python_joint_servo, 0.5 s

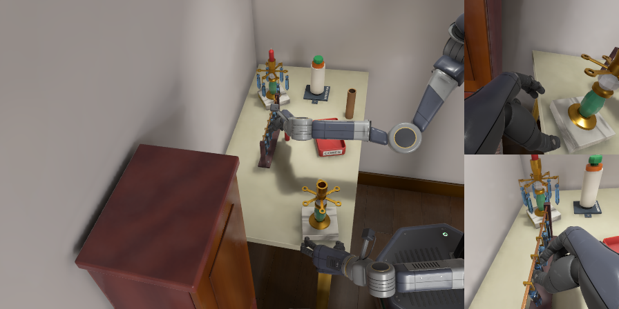R joints -32 54 65 54 -99 -63 131, 648 -329 95, 61 -30 -73, -44 -90 0, 0, tips 15 35 124, 16 57 125, 6 44 69, -10 41 61, -22 40 55. L joints 59 33 -65 75 85 -54 -9, 548 155 72, -4 -77 -64, -99 12 -9, 76, tips 15 -1 125, 24 -92 126, 6 -92 125, -10 -40 66, -21 -39 60. Torso joints 585. Base. Camera 724 829 1215, 5 -68 -73, -99 5 -11
right.servo_j([-0.561, 0.948, 1.136, 0.945, -1.722, -1.091, 2.284])
right.gripper.move(0.000)
right.move_thumb(0.015, 0.035, 0.124)
right.move_index(0.016, 0.057, 0.125)
right.move_middle(0.006, 0.044, 0.069)
right.move_ring(-0.010, 0.041, 0.061)
right.move_little(-0.022, 0.040, 0.055)
left.servo_j([1.038, 0.572, -1.132, 1.303, 1.481, -0.948, -0.161])
left.gripper.move(0.076)
left.move_thumb(0.015, -0.001, 0.125)
left.move_index(0.024, -0.092, 0.126)
left.move_middle(0.006, -0.092, 0.125)
left.move_ring(-0.010, -0.040, 0.066)
left.move_little(-0.021, -0.039, 0.060)
torso.move(0.585)
base.move(0.000, 0.000, 0.000)

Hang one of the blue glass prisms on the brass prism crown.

right.servo_j([-0.600, 0.956, 1.169, 1.004, -1.728, -1.089, 2.249])
right.move_thumb(0.015, 0.041, 0.123)
right.move_index(0.017, 0.052, 0.124)
right.move_middle(0.006, 0.044, 0.070)
right.move_ring(-0.010, 0.041, 0.060)
right.move_little(-0.021, 0.040, 0.056)
left.servo_j([1.039, 0.571, -1.132, 1.304, 1.480, -0.948, -0.160])
left.move_index(0.024, -0.091, 0.126)
left.move_middle(0.007, -0.092, 0.126)
